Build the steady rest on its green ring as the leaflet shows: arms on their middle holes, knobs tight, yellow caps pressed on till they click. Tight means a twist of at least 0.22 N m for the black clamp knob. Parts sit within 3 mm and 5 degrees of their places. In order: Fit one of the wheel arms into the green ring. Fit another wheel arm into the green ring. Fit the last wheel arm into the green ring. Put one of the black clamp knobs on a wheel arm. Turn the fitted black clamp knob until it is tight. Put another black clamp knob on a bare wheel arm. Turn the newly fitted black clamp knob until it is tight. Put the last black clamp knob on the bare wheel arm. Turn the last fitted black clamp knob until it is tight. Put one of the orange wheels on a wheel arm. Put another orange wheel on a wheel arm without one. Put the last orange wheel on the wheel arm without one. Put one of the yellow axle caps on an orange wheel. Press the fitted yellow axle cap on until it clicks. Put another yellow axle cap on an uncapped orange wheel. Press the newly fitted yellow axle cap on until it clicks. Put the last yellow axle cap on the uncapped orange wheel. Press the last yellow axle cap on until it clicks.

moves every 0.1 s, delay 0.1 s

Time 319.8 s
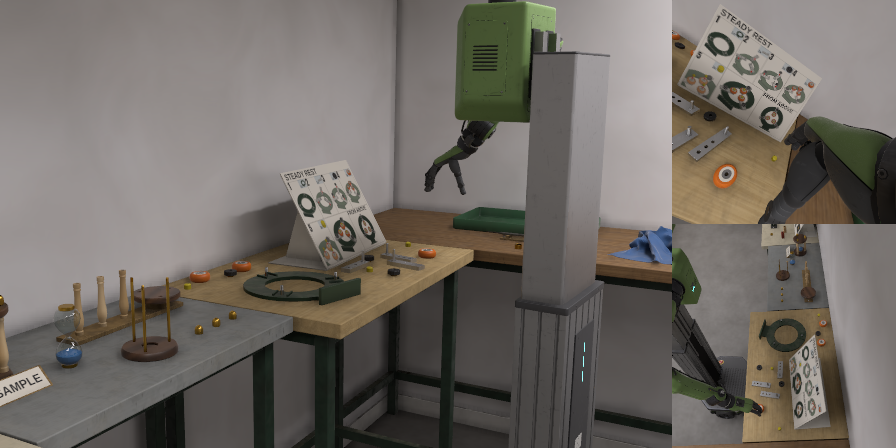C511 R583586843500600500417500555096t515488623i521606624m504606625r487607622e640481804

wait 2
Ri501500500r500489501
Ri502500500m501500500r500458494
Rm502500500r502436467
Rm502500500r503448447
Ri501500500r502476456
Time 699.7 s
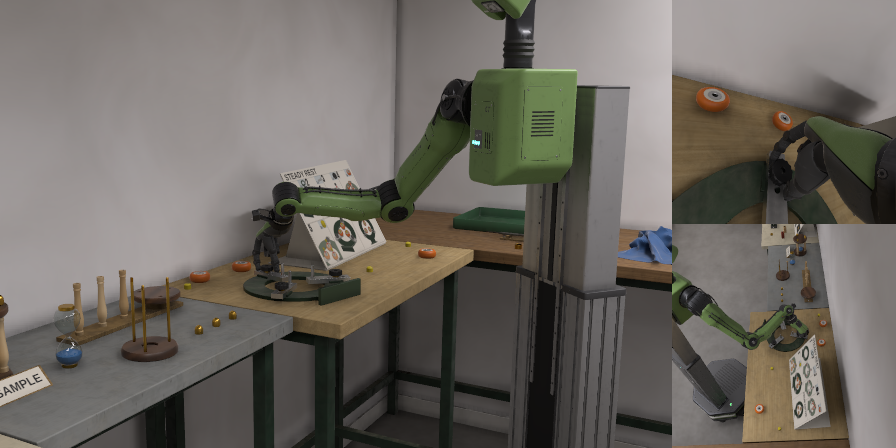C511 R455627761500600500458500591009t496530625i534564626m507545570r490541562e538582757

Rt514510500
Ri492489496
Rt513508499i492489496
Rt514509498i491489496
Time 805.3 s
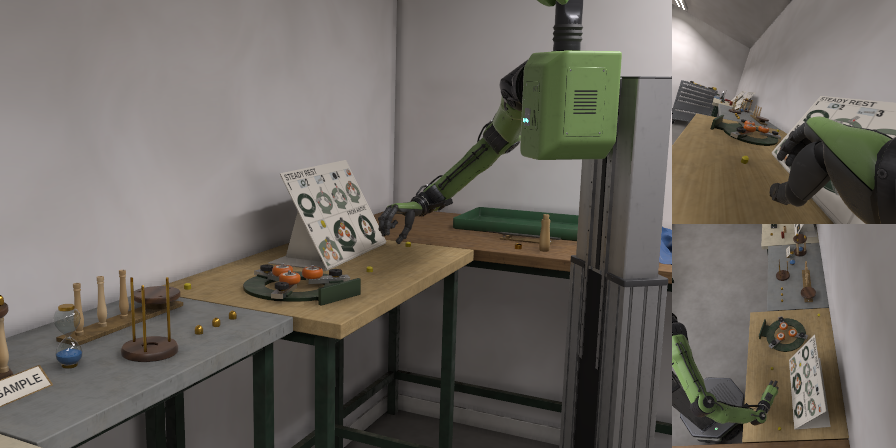C511 R543618822468581451420449469033t515522624i523571626m506571626r490540566e621543830

R517505552515506487500
R516502553515506487500
R515498553516506487500
R513494553516505488500
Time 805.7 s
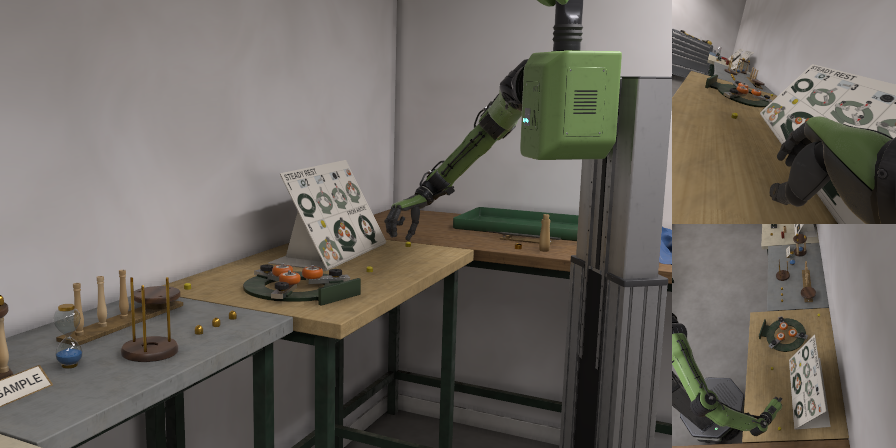C511 R551621846483595473409474468033t515522624i523571626m506571626r490540566e618533834

R511491550516505489500
R508491541513504491500
R505492528510503494500
R502496514505501497500
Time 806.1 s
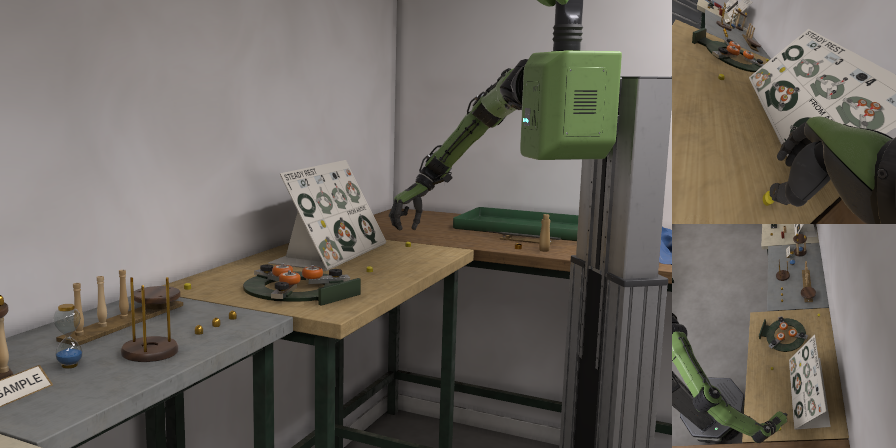C511 R557618868497600495404496472033t515522624i523571626m506571626r490540566e613524836

hold
hold
hold
R502508497500504500500
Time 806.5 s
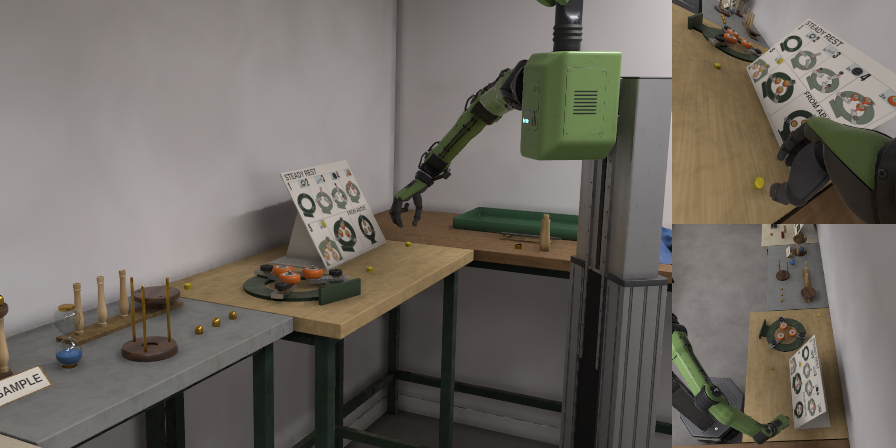C511 R557617872500600500404500472033t515522624i523571626m506571626r490540566e612523836

R503516495500509500500
R503523495500516500500
R502525496501521500500
R501523497500523500500
